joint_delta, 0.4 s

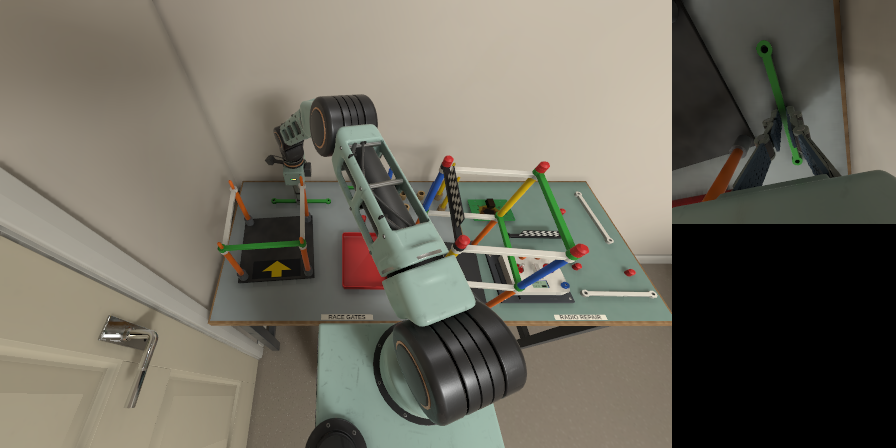R joints -19 75 11 59 -15 47 -57, 603 264 24, 0 0 -100, 100 -1 0, 11. Torso joints 445. Base. Head 0 57. Camera -10 135 807, 54 0 -84, 0 -100 0

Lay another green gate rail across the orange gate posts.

R501487501510500502501489 B500500500 E500499
